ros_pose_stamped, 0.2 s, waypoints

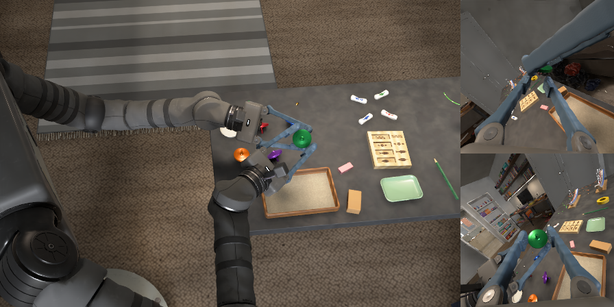R 655 -130 238, 94 32 -9, 26 -88 -40, 43. L 681 -108 202, 68 -73 -2, -55 -50 -67, 28. Camera 154 -674 1235, 28 49 -83, 88 -48 1
right_pose: {position: {x: 0.6552, y: -0.1296, z: 0.2379}, orientation: {x: -0.736, y: 0.035, z: -0.630, w: 0.244}}
right_gripper: {position: 0.0434}
left_pose: {position: {x: 0.6809, y: -0.1082, z: 0.2016}, orientation: {x: 0.510, y: -0.498, z: 0.700, w: 0.031}}
left_gripper: {position: 0.0284}

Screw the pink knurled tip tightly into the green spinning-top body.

right_pose: {position: {x: 0.6594, y: -0.1387, z: 0.2399}, orientation: {x: -0.760, y: -0.126, z: -0.588, w: 0.246}}
right_gripper: {position: 0.0335}
left_pose: {position: {x: 0.6694, y: -0.1042, z: 0.1936}, orientation: {x: 0.540, y: -0.491, z: 0.672, w: 0.128}}
left_gripper: {position: 0.0400}
